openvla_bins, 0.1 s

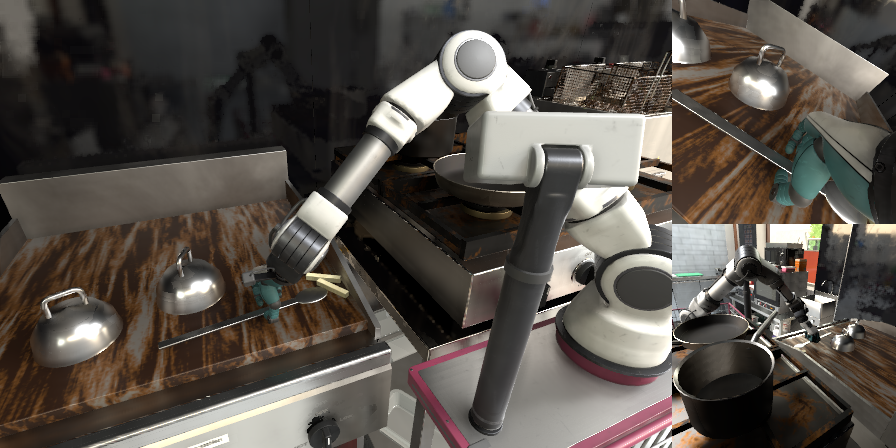R -144 179 735, -8 91 41, -51 -39 77, 15, tips 18 26 106, 17 68 107, 6 44 73, -10 40 66. Camera 497, -1 -89 -46

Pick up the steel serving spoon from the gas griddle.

126 129 127 130 133 127 42 128 128 128 128 128 128 128 128 128 128 128 128
